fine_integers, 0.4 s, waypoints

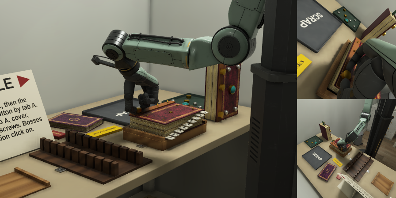R 431 289 89, -1 0 -100, 65 -76 0, 12, tips 22 34 129, 23 79 131, 8 52 89, -13 49 80. Base. Camera -1068 545 535, 95 -18 -26, -18 -98 1
43082,28929,8875,-29445,-10923,170,1235,2189,3404,12854,2310,7856,13092,813,5241,8931,-1328,4874,7972,0,0,0

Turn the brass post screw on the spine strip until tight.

43294,28824,8892,-24719,-19374,26,1282,2197,3418,12853,2276,7847,13080,812,5249,8952,-1330,4874,7987,13,0,0
